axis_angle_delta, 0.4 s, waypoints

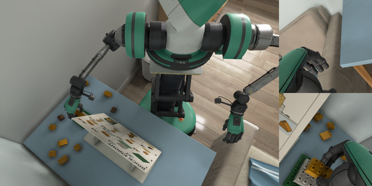R 278 -542 805, -1 -1 -100, 86 -52 0, 25, tips 16 27 124, 23 67 125, 6 67 125, -10 43 56, -22 42 51. L 353 269 814, 16 -3 -99, -98 9 -17, 46, tips 15 -17 124, 21 -77 125, 4 -78 125, -12 -78 122, -27 -80 109. Base. Camera 630 -124 1782, -46 -7 -89, -7 100 -4

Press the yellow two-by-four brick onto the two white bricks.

right position: 0.1 0.0 -0.8; rotation: 0.13 -0.37 0.92 0.8; gripper: 1.0; thumb: 0.3 3.6 -1.6; index: -0.2 -1.9 -0.6; middle: -0.1 -1.8 -0.7; ring: 0.0 0.0 0.0; little: 0.0 0.0 0.0
left position: 0.0 0.0 0.0; gripper: 4.6; thumb: 0.0 0.0 0.0; index: 0.0 0.0 0.0; middle: 0.0 -0.1 0.0; ring: 0.0 0.0 0.0; little: 0.0 0.0 0.0
